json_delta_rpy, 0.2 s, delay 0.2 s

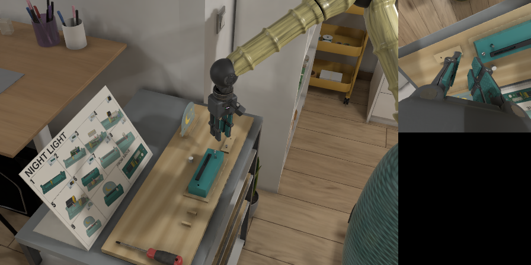R 677 -69 120, 1 1 -100, 42 91 1, 26. Camera 174 845 1026, 41 -63 -66, -84 -54 0

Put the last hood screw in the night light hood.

{"arm": {"position": {"x": 2.0, "y": -7.8, "z": -19.8}, "rotation": {"roll": 0.1, "pitch": 0.1, "yaw": 13.5}}}
